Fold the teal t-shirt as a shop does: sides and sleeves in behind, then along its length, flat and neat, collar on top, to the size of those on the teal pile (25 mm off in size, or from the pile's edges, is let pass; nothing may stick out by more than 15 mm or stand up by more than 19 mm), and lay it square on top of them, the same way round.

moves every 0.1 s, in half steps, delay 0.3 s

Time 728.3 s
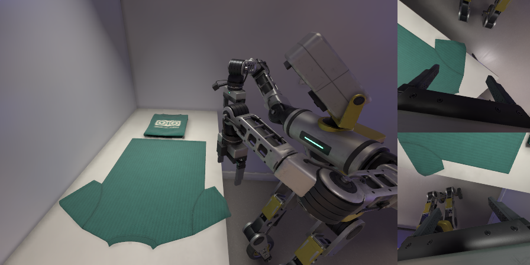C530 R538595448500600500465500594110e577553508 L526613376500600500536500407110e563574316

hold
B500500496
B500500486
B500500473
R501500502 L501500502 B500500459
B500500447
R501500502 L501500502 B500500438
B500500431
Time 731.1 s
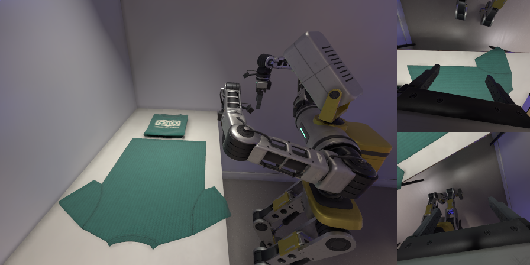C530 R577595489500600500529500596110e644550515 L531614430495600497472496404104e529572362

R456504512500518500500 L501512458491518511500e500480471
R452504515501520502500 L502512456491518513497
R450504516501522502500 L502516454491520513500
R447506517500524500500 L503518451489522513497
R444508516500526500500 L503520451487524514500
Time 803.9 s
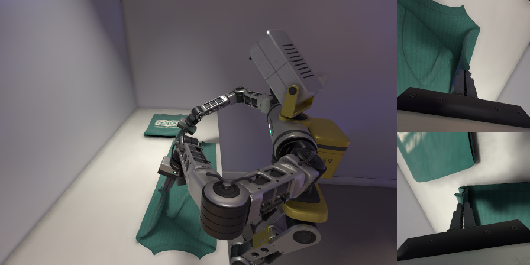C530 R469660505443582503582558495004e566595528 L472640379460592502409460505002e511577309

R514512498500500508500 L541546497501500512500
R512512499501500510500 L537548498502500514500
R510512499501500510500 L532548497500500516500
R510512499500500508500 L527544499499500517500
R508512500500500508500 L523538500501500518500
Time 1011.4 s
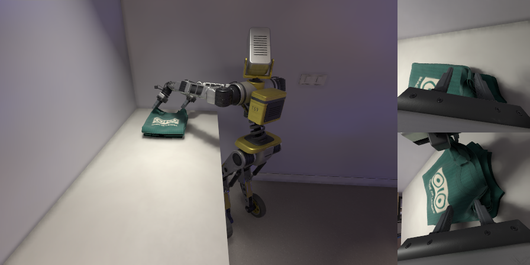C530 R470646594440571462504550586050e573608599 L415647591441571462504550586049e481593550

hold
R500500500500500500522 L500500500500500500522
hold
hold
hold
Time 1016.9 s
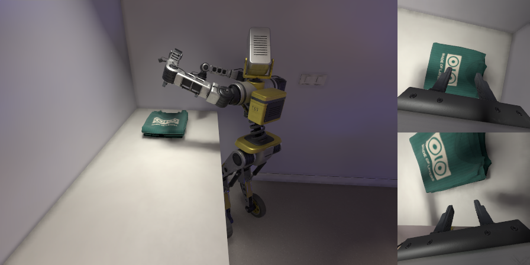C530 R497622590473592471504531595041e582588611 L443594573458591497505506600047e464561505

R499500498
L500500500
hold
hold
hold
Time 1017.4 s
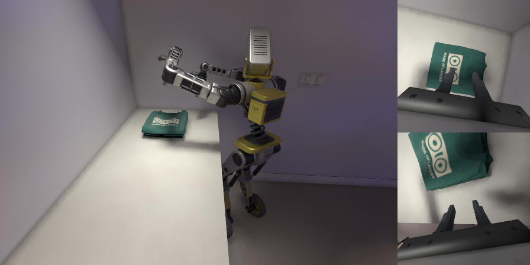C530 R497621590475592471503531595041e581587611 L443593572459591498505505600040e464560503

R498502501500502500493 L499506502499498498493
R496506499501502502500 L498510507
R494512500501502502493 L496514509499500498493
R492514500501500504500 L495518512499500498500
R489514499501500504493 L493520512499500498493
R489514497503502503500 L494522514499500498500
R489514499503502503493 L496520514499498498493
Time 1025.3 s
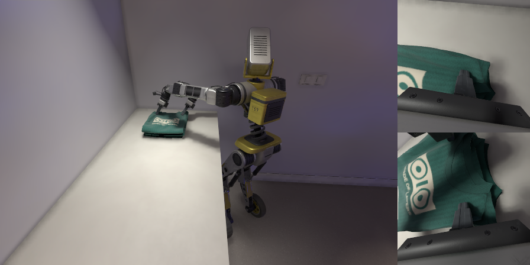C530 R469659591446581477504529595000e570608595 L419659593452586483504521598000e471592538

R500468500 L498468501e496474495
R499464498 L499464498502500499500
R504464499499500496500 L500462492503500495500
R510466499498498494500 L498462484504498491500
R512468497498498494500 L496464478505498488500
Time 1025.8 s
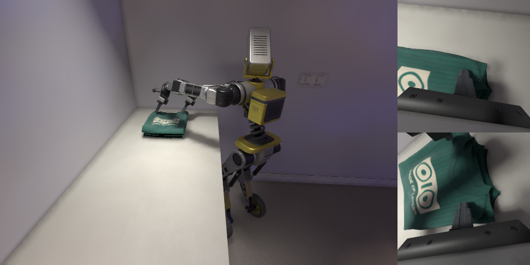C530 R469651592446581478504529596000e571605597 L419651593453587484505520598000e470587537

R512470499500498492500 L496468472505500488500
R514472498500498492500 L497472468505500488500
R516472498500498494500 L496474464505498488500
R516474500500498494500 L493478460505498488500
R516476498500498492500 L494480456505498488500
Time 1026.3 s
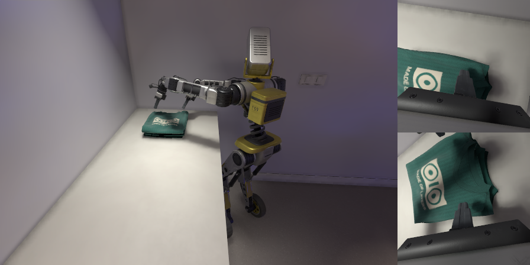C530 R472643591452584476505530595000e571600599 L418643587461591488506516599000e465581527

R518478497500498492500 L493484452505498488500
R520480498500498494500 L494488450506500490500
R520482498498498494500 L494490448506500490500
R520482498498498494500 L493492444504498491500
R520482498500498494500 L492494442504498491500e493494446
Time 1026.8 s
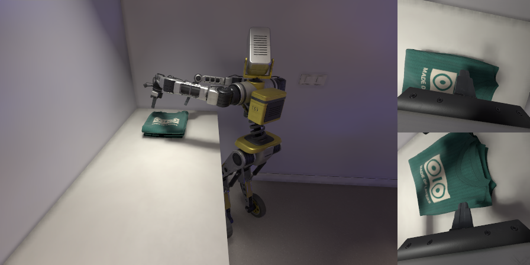C530 R477637591457587476505529596000e572596602 L417638575471595492506510599000e461579513

R520484498500498494500 L492496442504500491500
R520486498498498494500 L492498442504500491500
R520488498498498494500 L491502440504498491500
R520488498501498496500e512486513 L491502440504498491500
R520488498501498496500 L492504442504500491500
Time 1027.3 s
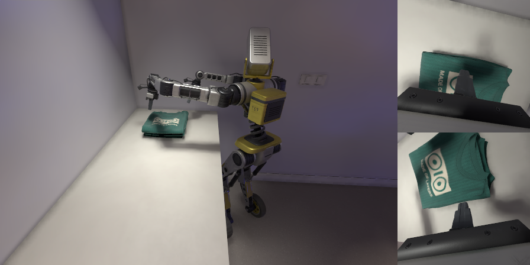C530 R483632591463589474505530595000e575594605 L414636558480598496506505600000e459579498

R520490498501498496500 L493504444504500493500
R518492499499498496500 L493506446502500493500
R518494497499500496500 L493506446502498493500
R516494500499500496500 L494506448502498493500
R516494500501498496500 L495506452502500493500
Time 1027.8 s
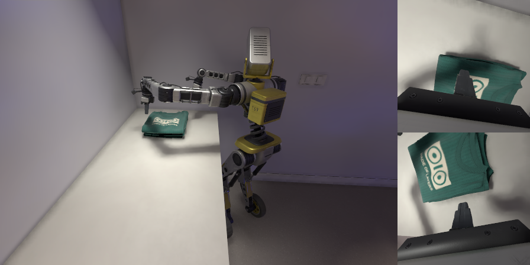C530 R488630590466590474504529596000e578592608 L413637544487599499505502600000e460581484

R515494500499498496500 L494506456
R514496498499500496500 L494508458501500496500
R512498499 L496506464
L496504478501498498500
R502500501
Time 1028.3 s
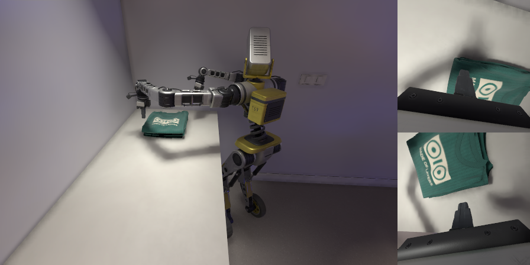C530 R492628590470591473505530595000e580591610 L411639531492600501505500600000e462584475

hold
hold
L500506500
L500514500
L502520499
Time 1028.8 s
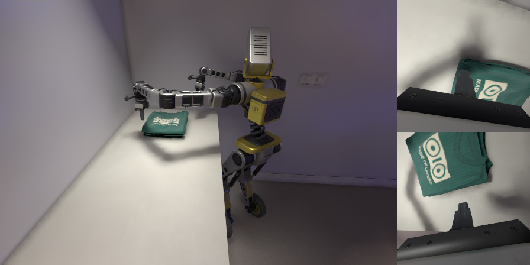C530 R493628590470592473505529595000e580591610 L410639529493600501504499600000e462584474

L502524499
L501528498
L500530500
L500534500
L502532499498500501500
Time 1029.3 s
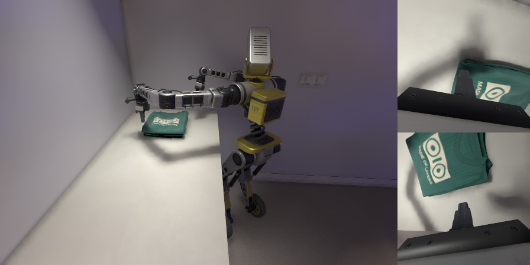C530 R493628590470592473505529595000e580591610 L411645529493600501504499600000e462585474

L501520498
hold
hold
L500502500
L498506501
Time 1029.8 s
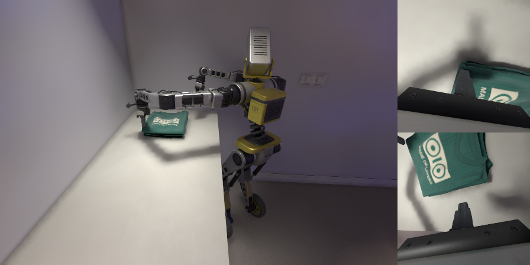C530 R493628590470592473505529595000e580591610 L411651528493600500504500600000e462586474

L498510501
L500512500
L500512500
L500510500502500499500
L500510500
L500512500
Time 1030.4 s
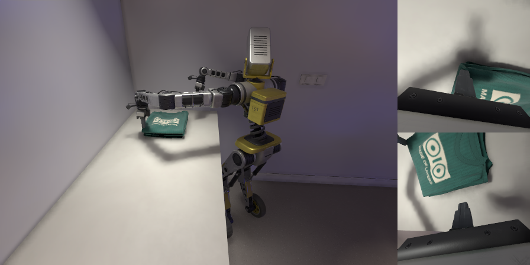C530 R493628590470592473505529595000e580591610 L411653528493600500504500600000e462587475

L500512500
L500512500
L500512500
L500512500
L500512500
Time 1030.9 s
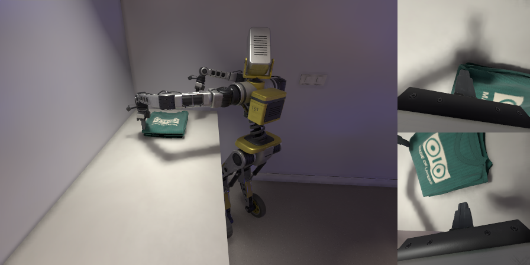C530 R493628590470592473505529595000e580591610 L411657528493600501504499600000e462587475

L500512500
L500512500
L500512500
L500512500
L500514500
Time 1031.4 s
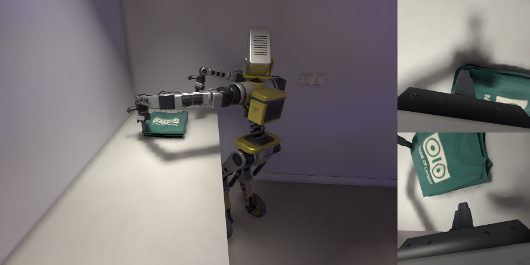C530 R493628590470592473505529595000e580591610 L411660528493600501504499600000e461588475

L500516500
L502518499
L498502501
L499500498
hold
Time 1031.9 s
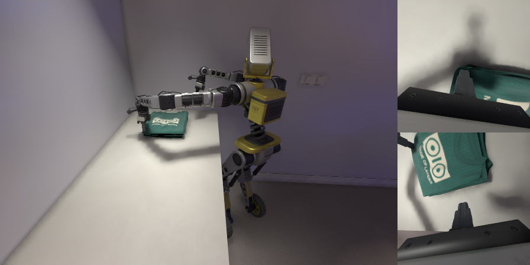C530 R493628590470592473505529595000e580591610 L411661529493600502504499600000e461588476

hold
L500504500
hold
hold
L501498498
L501490498498502501500
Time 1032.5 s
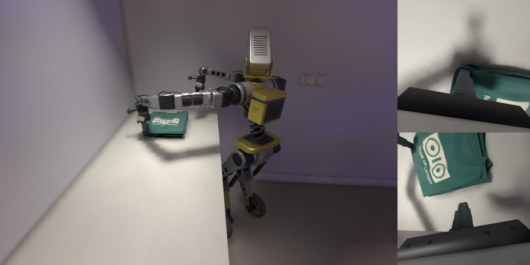C530 R493628590470592473505529595000e580591610 L411660529493600501504499600000e461588476

L501478498
L500466500
L500458500
L500456500
L500456500
L501460502
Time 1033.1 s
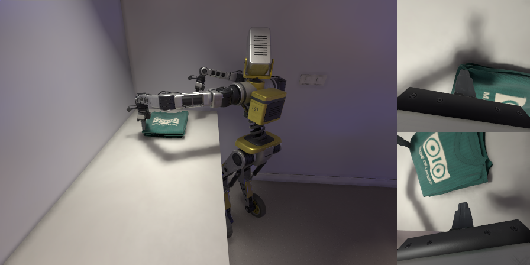C530 R493628590470592473505529595000e580591610 L411655528493600501505500600000e462587474

L501476502
L500492500
hold
hold
L501488502
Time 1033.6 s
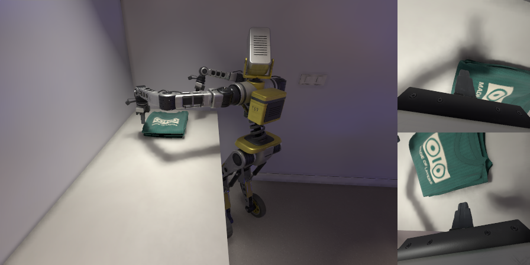C530 R493628590470592473505529595000e580591610 L411646528493600501505500600000e462586473

L501474504499500502500
L502460506500500506500
L503454510500500508500
L505448511500500508500
L508442514500500508500
L511438518500498508500
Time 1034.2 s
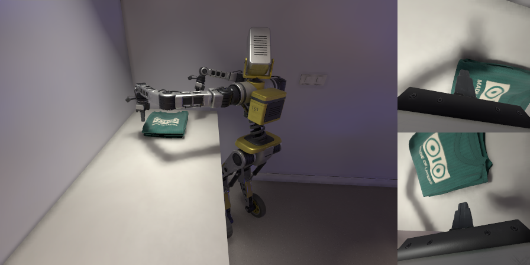C530 R493628590470592473505529595000e580591610 L411638529489599501505500600000e462585473

L513434523501500510500
L514432529501500510500
L520434534499500511500e497480518
L523434537499500513500e496474522
L525434543501500512500
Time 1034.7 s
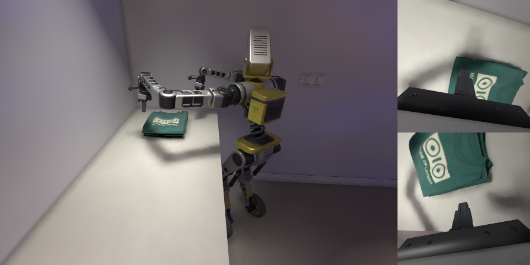C530 R493628590470592473505529595000e580591610 L414623534481598501505500600000e462583474

L528438546501500510500
L530442548499500511500
L533448551499500511500
L534450553501500510500
L531456551501500510500
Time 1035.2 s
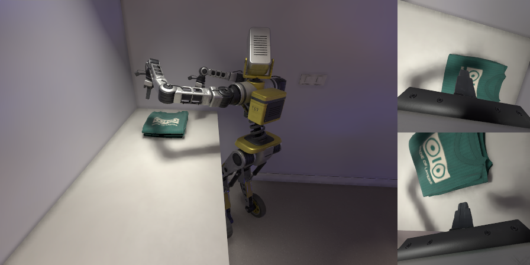C530 R493628590470592473505529595000e580591610 L421605545471596501505500600000e461576482

L530462548501500510500
L527468544500500508500
L526474540500500506500
L522478535502500506500
L518484528501500504500
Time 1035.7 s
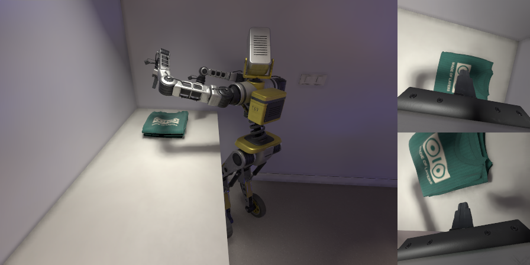C530 R493628590470592473505529595000e580591610 L429593559461592502504500600000e461570493

L511490516e504486513
hold
hold
hold
hold
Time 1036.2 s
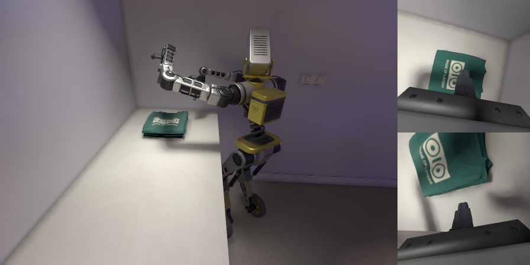C530 R493628590470592473505529595000e580591610 L434589566458591501504500600000e462566498

R500502500500500500511 L492506502500500500511
R498506501502500501521 L482512503500500500521
R498508501 L478518502499500498500
R498508501504500501510 L476518503499500498510
R498510501 L476520503499500498500
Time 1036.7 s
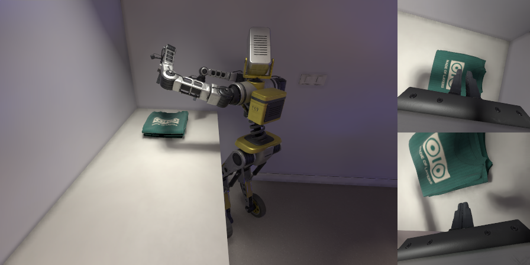C530 R493629590469592474505528596021e580591610 L431590566459591502504500600021e461567498

R498510499504500501509 L474522503501500498510
R496512501 L472524504501500498500
R496510501504500501510 L472524504499500498510
R496512501504500501500 L472528504499500496500
R498514499504500501510 L470530504501500496510
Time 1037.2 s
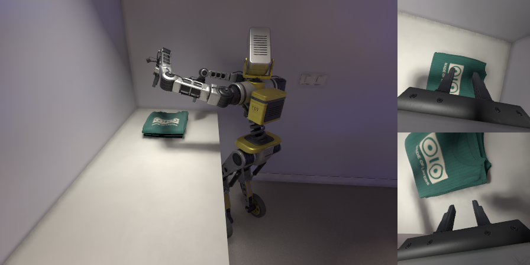C530 R492631590469592477505526597040e580592610 L425596567461592502504500600041e461569499

R498514499506500500500 L470532504
R496514501506500500510 L470534504499500498510
R496514501504500501500 L470536504499500496500
R496518501505500503510 L470538504501500496510
R496518501507500502500 L470540504501500496500
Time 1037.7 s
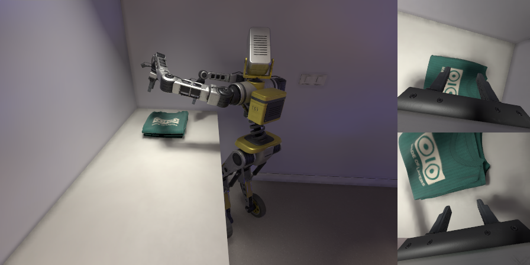C530 R491635590468593482505520598070e580593609 L416605568464593501504500600071e460572501

R496516501506500500500 L470542504501500496500
R494516502506500500500 L473544506501500496500
R494518502507500502500 L473546506501500496500
R496518499507500502500 L474550505499500496500e502510520
R496518499507500502500 L476552505499500496500
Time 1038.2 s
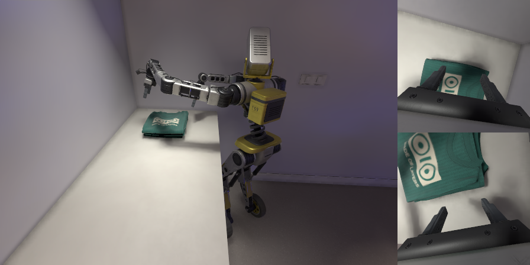C530 R490639590467594487504516599080e579594609 L409615569468595501504500600081e460576505

R496520499507500502500 L478552504501500496500
R496520501507500502500 L478556502501500496500
R494520500508500500500 L480558503501500496500
R494520500508500500500 L482560503501500496500
R494520502507500502500 L486562502500500494500
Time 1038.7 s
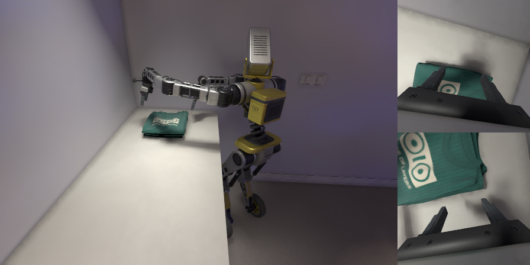C530 R489644590465594493504509599080e579596608 L403629570472596501504500600081e460580511

R496520501507500502500 L488564503500500494500
R496520501507500502500 L491566505501500496500
R494522500507500502500 L492566502499500496500
R496528501 L496558499
R498534501502500499500e496510495 L500550500
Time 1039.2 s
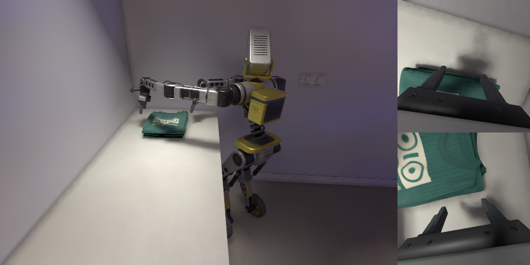C530 R487650591464593500504502600080e578598607 L399648571478597501504499600081e462589519

R498538501e498512494 L500542500
R498536501e498514494 L500538500
R501532502 L500530500
R502522499 L500524500
R500514500 L500514500
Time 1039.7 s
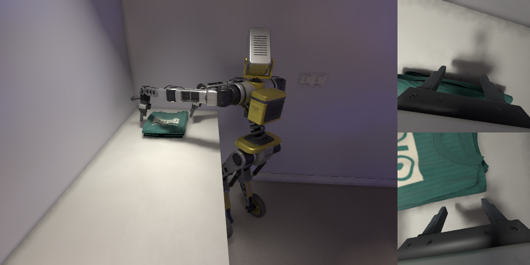C530 R487659591464593501504500600080e577602605 L399660571478598501504500600081e464595523

R500510500 L500508500
L498504501
hold
hold
hold
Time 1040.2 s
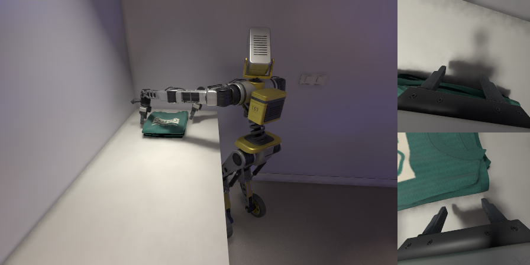C530 R487663591464593501504500600080e577604605 L398664571478598501504500600081e465597525

R498500501 L502500499502502499500
R496500501500502500500 L504498499
R494500500 L506498498
R493498498 L508498500499500498500
R491498498 L510498499
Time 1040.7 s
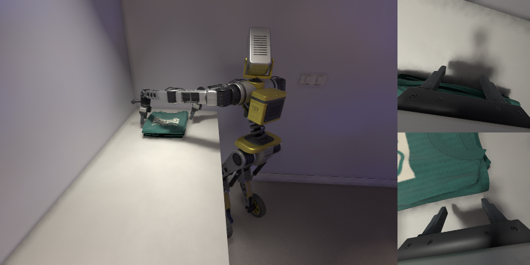C530 R486663591464593502505500600080e577604604 L399663571479598502505499600081e464597523

R490500501 L512498499
R488500501 L512500499
R487500499 L512500499
R489500499 L512500499
R490500501 L512500499
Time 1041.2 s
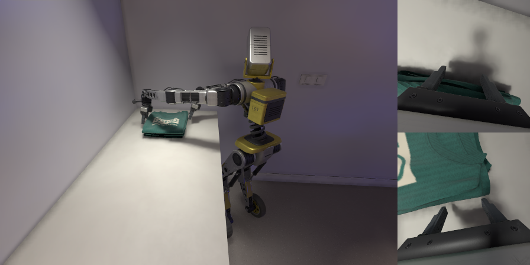C530 R484662591464593502505500600080e574604602 L402663571479598502505499600081e463596519

R490498501 L511500501e497490490
R489498499 L511500501
R490500501 L510500499
R492500500 L508500500
R494500500 L506500500
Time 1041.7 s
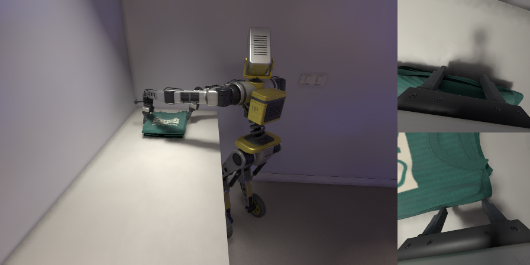C530 R481662591464593502505500600080e572603599 L405663571479598502505499600081e461595516

R496500501
hold
hold
hold
hold
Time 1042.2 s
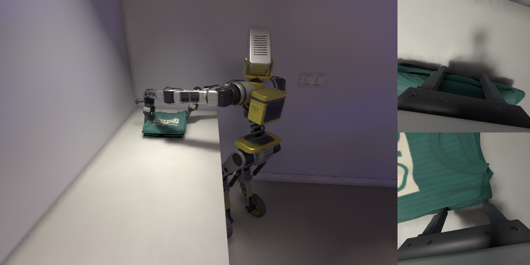C530 R480662591464593502505500600080e571603598 L406663571479598502505499600081e461594514

R506500500 L494500502
R515498500502498499500 L486500502501498502500
R521496500 L480496502
R523492500 L477490500
R521486500 L479482500
R518476499 L484472500
R516464498 L490458501
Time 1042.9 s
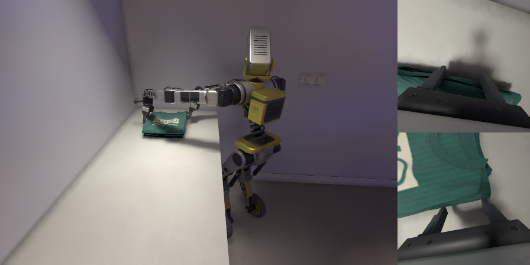C530 R484661591464593502504499600080e574603602 L402662571479598502504499600081e462595518

R515458500498500501504 L496446499500500500503
R510464499496500499500 L501432498499500502500
R506472498493500498503e504482507 L508422498499500504503
R503474497493500498500 L512418499500500506500
R506476498491500498504 L516420498500500506504
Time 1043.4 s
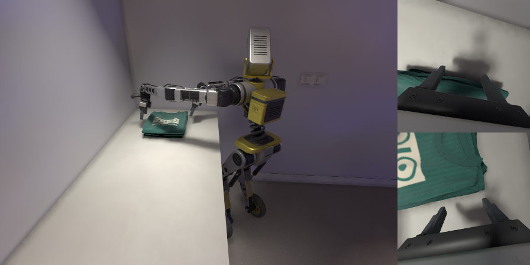C530 R488653591464593501504501600084e578600607 L400650571478598501504499600084e462590518

R506476498491500498500 L520424498500500506500e497462468
R504476501491500498504 L520426497500500506504
R504476501493500498500 L522430498501500504500
R506478498493500498504 L526432497501500504504
R506478498494498500500 L529434498500500506500
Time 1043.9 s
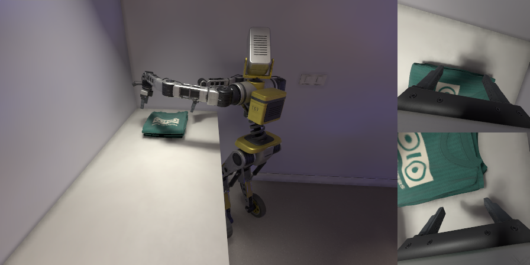C530 R489646590466594494504508600095e578596608 L404628570472596501504500600095e460580510

R506478498492498500503 L529438498500500506504
R504478499491500498500 L531442498499500504500
R504480499493500498504 L532444495499500504503
R503480497493500498500 L534448497499500504500e504478486
R506480498493500498504 L535450498499500504504e506476490
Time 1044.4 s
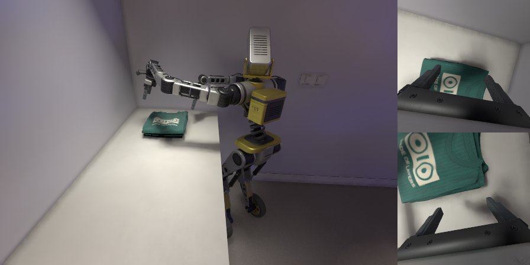C530 R490639590467593486504516599106e580595609 L413610569467594502504500600106e460574505

R504480499494500500500 L535454498499500504500
R504482501496500499500 L534458497501500504500
R504484499495500497500 L534460497501500504500
R504484499493500498500 L534462497
R504484499494500500500 L533466499499500502500
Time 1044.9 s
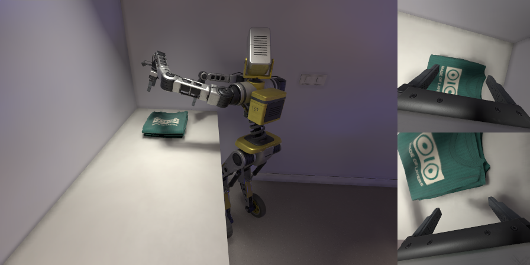C530 R492634590468593481504521598110e580593610 L422597569462593502504499600110e461569502

R502486501496500499500 L533468499499500504500
R502486499496500499500 L532470497
R501486498496500499500 L530474496501500502500
R504488499 L529476498501500502500
R504490499498500499500 L527478499499500502500
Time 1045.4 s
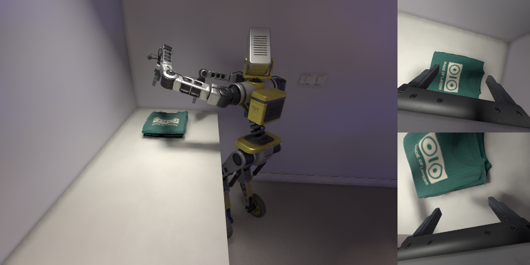C530 R492630589469592477504526596110e580592610 L431588568460591502504500600110e462566501

R502490499496500499500 L525480499499500502500e506484498
R500492500 L520486498501500502500e505482496
L512492499
R500498500
hold
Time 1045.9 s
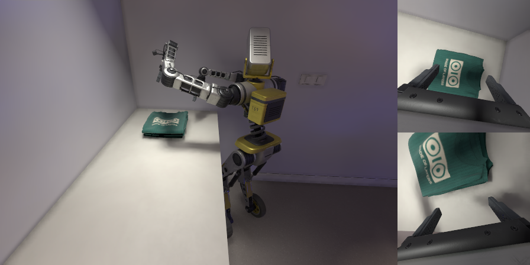C530 R493628589470592474504528596110e580591610 L438583567457590502504500600110e463562500

hold
hold
hold
hold
hold
